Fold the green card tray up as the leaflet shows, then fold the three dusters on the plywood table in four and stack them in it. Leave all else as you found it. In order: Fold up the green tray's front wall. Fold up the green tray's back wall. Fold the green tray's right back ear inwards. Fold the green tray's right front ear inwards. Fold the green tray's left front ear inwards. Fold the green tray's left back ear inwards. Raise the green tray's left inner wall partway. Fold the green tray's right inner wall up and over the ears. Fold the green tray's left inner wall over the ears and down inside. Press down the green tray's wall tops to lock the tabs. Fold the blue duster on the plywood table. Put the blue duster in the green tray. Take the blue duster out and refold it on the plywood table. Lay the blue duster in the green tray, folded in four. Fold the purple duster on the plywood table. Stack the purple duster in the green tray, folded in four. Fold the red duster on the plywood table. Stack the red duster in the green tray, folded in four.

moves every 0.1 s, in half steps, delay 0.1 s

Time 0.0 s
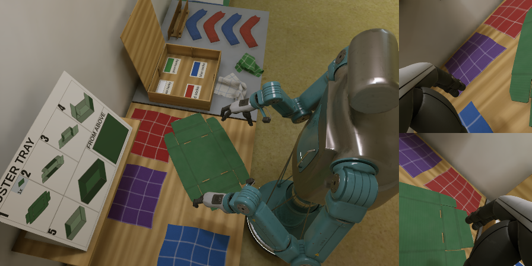C558 R537756423500600500403500525096t515488623i521606624m504606625e605760439 L511765334500600500597500475096t515512623i521394624m504394625e583753289

hold
R500504500e496502513 L500504500
R500516500e490512527 L500516500e499512496
R499532501e490530521 L500532500e496528493
R499546501e494544508 L500546500e496538493
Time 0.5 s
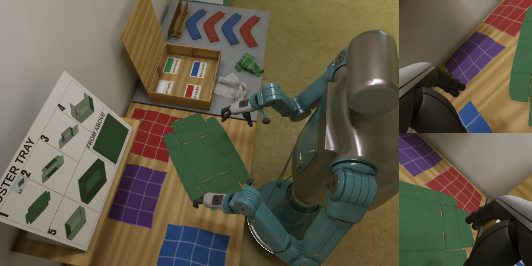C558 R538758423500600500403500525096t515488623i521606624m504606625e605761442 L511768334500600500597500475096t515512623i521394624m504394625e584754288

R499554499e500550503 L500556500e500544494
R500556500e503550503 L500556500e501544496
R500552500e501550499 L500550500e499542496
R500544500499500499500e497548492 L500544500e494540494
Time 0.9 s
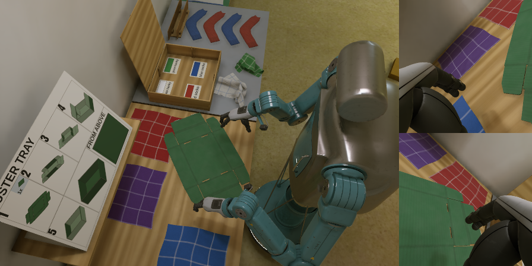C558 R537770423500600500403500525096t515488623i521606624m504606625e605771443 L511779335500600500597500475096t515512623i521394624m504394625e584763287

R500542500e499548484 L500544500e494540494
R500544500e501548482 L500544500e496542496
R500544500e501548482 L500544500e496542496
R500542500e501548482 L500542500e494540494
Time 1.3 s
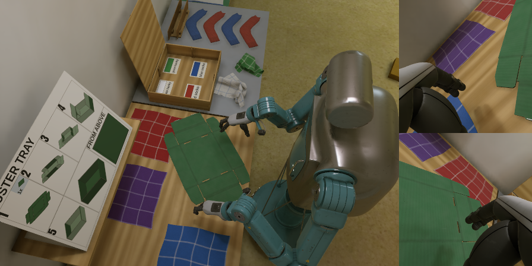C558 R537779423501600499403501525096t515488623i521606624m504606625e605782441 L511789335500600500597500475096t515512623i521394624m504394625e583772286

R500536500e497546483 L500536500e492538494
R501526499501500501500e487542484 L500526500e487536493
Re490524490
hold
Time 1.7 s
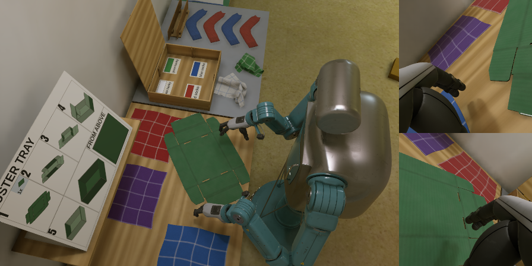C558 R537786423500600500403500525096t515488623i521606624m504606625e604791437 L511796335500600500597500475096t515512623i521394624m504394625e582781284

L501498499
hold
hold
hold
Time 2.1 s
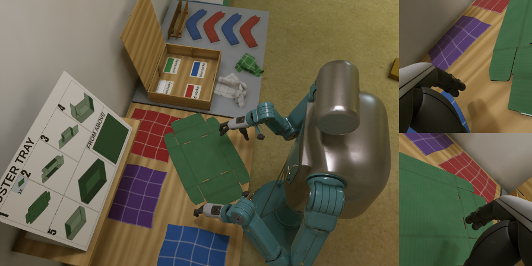C558 R538786423500600500403500525096t515488623i521606624m504606625e603792437 L512795334500600500597500475096t515512623i521394624m504394625e581781284

L499502533500514500500t500496501i500504501m500504500
L497502562500526500500t500490501i500510501m500510500
L496502575500532500500t500489501i500512501m500512500
L497502576500532500500t500487500i500512500m500512500
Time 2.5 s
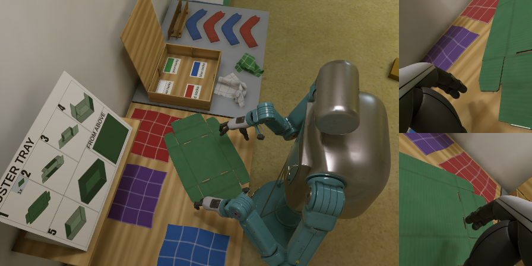C558 R537786423500600500403500525096t515488623i521606624m504606625e603792437 L511796343500600500593500464089t515505624i521402626m504400625e578782286

L497502574500532500500t500488500i500511500m500512500
L499502572501532499500t500495500i500500499m500503500
L500504571501532499500t500491500i500505500m500504500
L500504571501532501500t500497500i500502500m500502500
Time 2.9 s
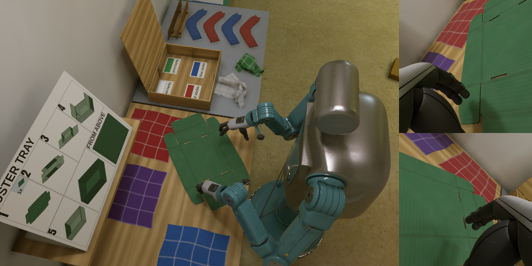C558 R537786423500600500403500525096t515488623i521606624m504606625e603792437 L511796358501600499582499443067t515494624i521411625m504411625e569783293

L500504571501532501500t500496500i500506500m500505500
L502506569501532499500t500497500i500503500m500502500
L502508566501532499500t500486499i500509500m500504500
L502508566501532501500t500499500i500502500m500501500
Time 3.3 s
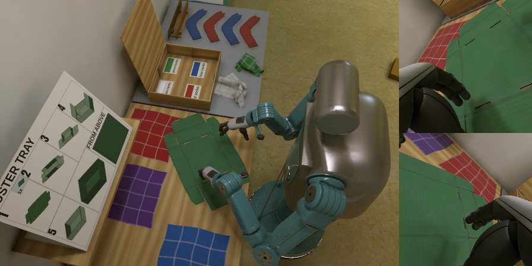C558 R537786423500600500403500525096t515488623i521606624m504606625e603792437 L511797373501600499566499425057t515488624i521417625m504415625e562783301

L503514565501530501500t500503500i500499500m500502500
L504520564500526500500
L504530564501524499500
L506534559501524499500
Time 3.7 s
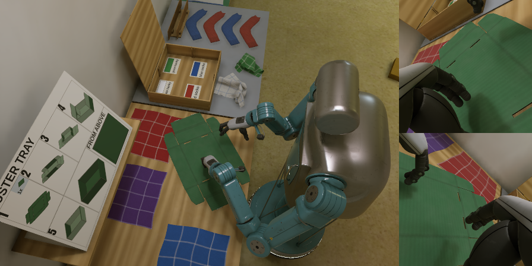C558 R537786423500600500403500525096t515488623i521606624m504606625e603792437 L512801387500600499549499413056t515488624i521417625m504417625e556783309

L504524535
L501508513501506501500
hold
hold
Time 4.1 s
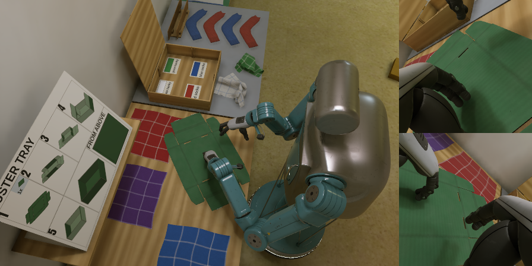C558 R537786423500600500403500525096t515488623i521606624m504606625e603792437 L513805393500600500541500409056t515489624i521417625m504417625e555783314

L500502500500498500500
hold
L500500500
L500502500
L500508500
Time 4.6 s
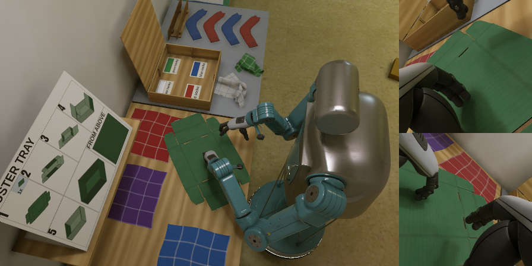C558 R537786423500600500403500525096t515488623i521606624m504606625e603792437 L513805393500600500541500409056t515489624i521417625m504417625e555783314

L500512500
L500512497
L501510499
L500506500
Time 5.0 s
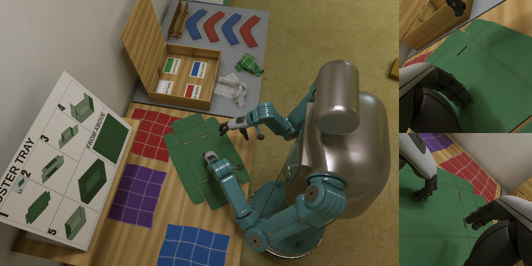C558 R537786423500600500403500525096t515488623i521606624m504606625e603792437 L513807393500600500541500409056t515489624i521417625m504417625e556784314

L499504501
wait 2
L500502500
L500504500m500499500
hold
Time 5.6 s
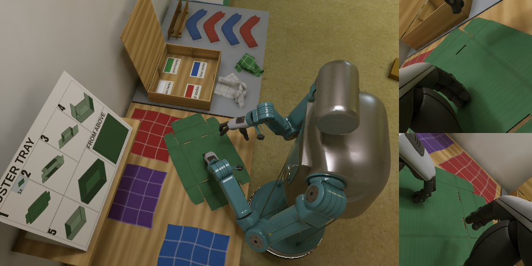C558 R537786423500600500403500525096t515488623i521606624m504606625e603792437 L513808393500600500541500409056t515489624i521417625m504418625e556784314

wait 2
Rm500499500
Ri498500500m500485500 Lm499498501
Ri496500500m500453485
Ri495500500m501445465 Lt500501500
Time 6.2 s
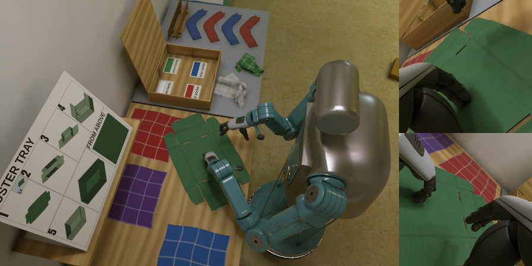C558 R538786423500600500403500525096t515488623i520606624m504597625e603792437 L513808394500600500541500409056t515489624i521417625m504418625e557784314

Rm502458453
Ri498500500m502482464
hold
Rm501498494 Lm500497500
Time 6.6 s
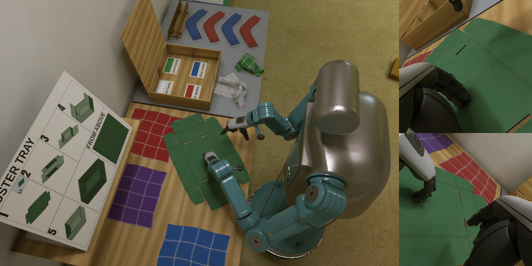C558 R538786423500600500403500525072t515488623i516604624m506545578e603792437 L513808394500600500541500409057t515489624i521417625m504418625e557784314

Rm500499498
R492500500t500505501i499495501
R479502501500500497500t500511501i499489501e479494513 L500506500500500500500m500498501
R469504500t500512501i500488501e466490526 L500506497501502501500
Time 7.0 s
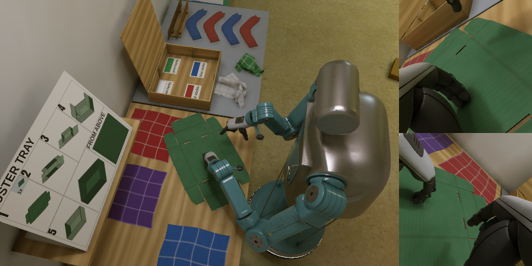C558 R536786423500600500403500525067t515491624i515602625m506543574e603792437 L513808394500600501541501409058t515489624i521417625m504416625e557784314

R465504501499498496500t500511499i500487495e466490531 L500506494500504500500
R465504501t500510494i500487488e468488530 L500506492500508500500
R466504500t500512487i501487483e468486530 L499506490500510500500
R467506501500500497500t500512484i501490487e472488523 L499506487499510499500m501501500
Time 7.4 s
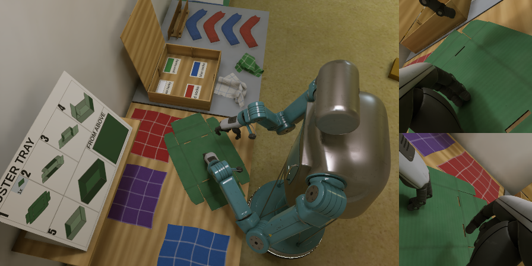C558 R529787423503600499403503524042t516506621i515583617m506543574e596790442 L513808393499600502538502407058t516489624i521417625m504415626e557784313

R467506501499500496500t501510488i501497494e473488516 L499506487499512499500t498501500
R466506500t500505493i500498498e475486520 L499506487500512500500m501503500
R466506500499500499500t499499500e472484526 L499506487500512500500t498501500m500503500
R466508500500498497500t500501499i500499500e472482528 L497506486499514499500m500503500
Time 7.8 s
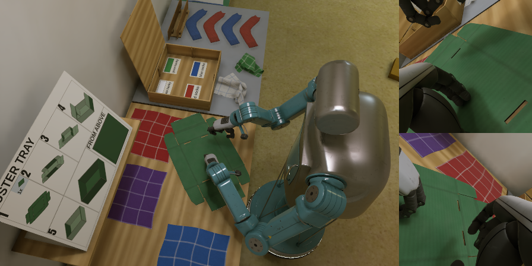C558 R522788423505600499403505524027t516518607i516576607m506543574e590787447 L512808391499600502530502405056t516488624i521417625m505416626e555783311

R467508499499498496500e473480527 L497506486499514499500t498503500
R467508499e475478526 L497506486500514500500t497503500
R467508499499500499500e475478523 L499506484500516500500
R467508499499500499500e475478523 L497506483499516499500t497504500m500501499
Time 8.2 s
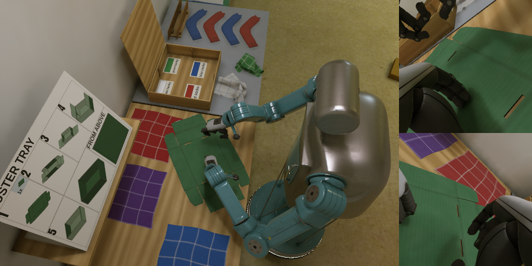C558 R516790423507600499403508523026t516518606i516576608m506543574e584783453 L512808389500600502520502402055t516488624i521417625m504417626e554781309

R467508499499498496500e473476521 L496506484499516499500
R467508499e473476521 L497506486500516500500
R469510497499500499500e475476520 L499506487500516500500t498504500m500499500
R469510497499500499500e476474518 L497506486500516500500t498504500
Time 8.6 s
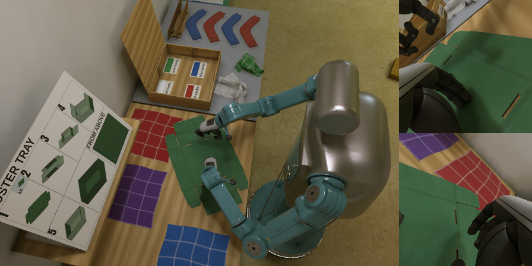C558 R509791423510600498403510523026t516518606i516576608m506543574e578778457 L512808386500600501509501400056t515488624i521417625m504418625e552779307

R469510497e476472516 L496504487500516500500
R469512497499500496500e477472514 L496504487500516500500t498504500
R469512497e477472511 L497504489501516499500
R467512496499498499500e477472509 L497504489500516500500
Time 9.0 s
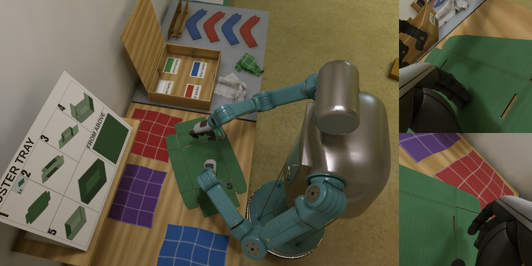C558 R502794422512599497403513523026t516518606i516576608m506543574e573772461 L511808384500600501498501400057t514490624i521417625m504417625e551778306

R467514496499498499500e480478503 L497506489500514500500t499503500
R469514497e483484494 L499506490500512500500
R469514497500500497500 L499506490500512500500
R469514494499500496500 L497506492500512500500
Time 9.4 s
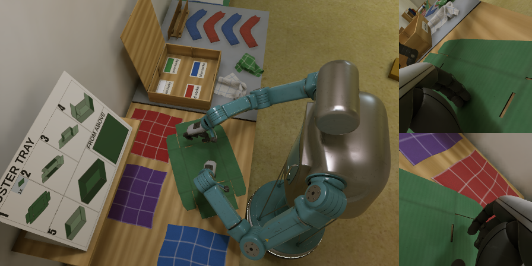C558 R496797422514599497403514522026t516518606i516576608m506543574e569767461 L511808382500600501488501401058t514490624i521417625m504417625e549776306

R469516494 L497506492501512499500
R470516496499498499500 L497506492501510499500t499502500
R470516496 L497506492500510500500
R476512496499500499500
